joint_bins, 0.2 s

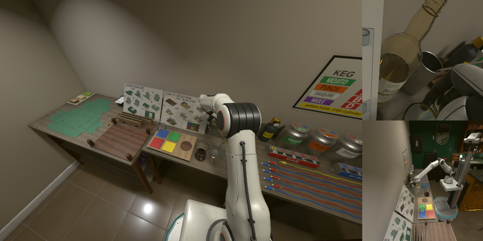R joints -17 42 82 -63 70 88, 739 72 119, 0 0 -100, 41 -91 0, 43, tips 22 22 177, 22 112 178, 9 61 95, -14 57 86, -30 57 77. Torso joints 566. Base. Camera 23 177 816, 70 17 -69, 24 -97 0

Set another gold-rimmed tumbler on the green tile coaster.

116 114 137 126 138 123 53 128 128 128 128 128 128 128 128 126 127 128 126 128 128 127 128 128 128 128
